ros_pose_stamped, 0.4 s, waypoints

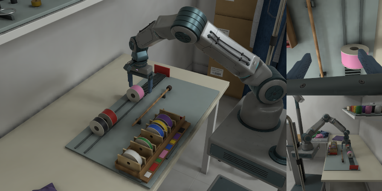R 592 85 131, 0 1 -100, 100 10 0, 96. Base. Camera -146 1001 897, 51 -65 -57, -79 -61 -2
pose: {position: {x: 0.5915, y: 0.0849, z: 0.1314}, orientation: {x: -0.671, y: -0.741, z: -0.002, w: 0.004}}
gripper: {position: 0.0957}
base: {forward: 0.0000, left: 0.0000, turn_left: 0.000}

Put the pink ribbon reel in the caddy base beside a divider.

pose: {position: {x: 0.6506, y: 0.0520, z: 0.1108}, orientation: {x: -0.671, y: -0.741, z: -0.003, w: 0.002}}
